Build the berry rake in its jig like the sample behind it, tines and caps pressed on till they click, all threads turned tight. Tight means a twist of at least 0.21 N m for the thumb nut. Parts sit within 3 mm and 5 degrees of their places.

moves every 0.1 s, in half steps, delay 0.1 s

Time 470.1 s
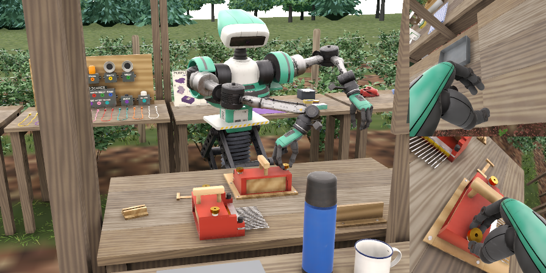C516 R573644635500600499400500505017t513531624i525563625m505563625r490543556l478542551e532585684 L666626705500600500455500589032t515477624i524430626m506430625r490460566l479461559e660561811

hold
hold
hold
R500500500500500500500t508531486
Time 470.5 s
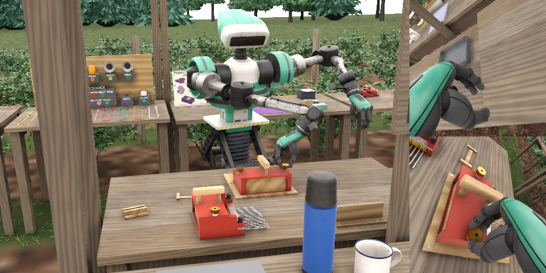C516 R573644635500600499401500513017t514531624i525563625m505563625r490543556l478542551e536585687 L666626705500600500455500589032t515477624i524430626m506430625r490460566l479461559e660561811

hold
hold
hold
Rt506523492i497487496m500489496
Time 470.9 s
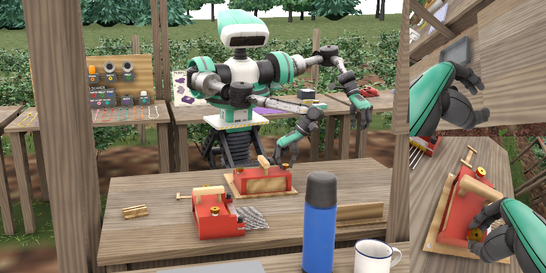C516 R574644635500600498401500513017t514531624i525563625m505563625r490543556l478542551e536585686 L666626705500600500455500589032t515477624i524430626m506430625r490460566l479461559e660561811

R500498500504496499500t502507498i499496499m500497499
R500498500504480499500t500499500i500501500m500501500e471488478
R500498500504460499500t500499500m500501500
R498500502504432499500t500498500i500501499m500501499
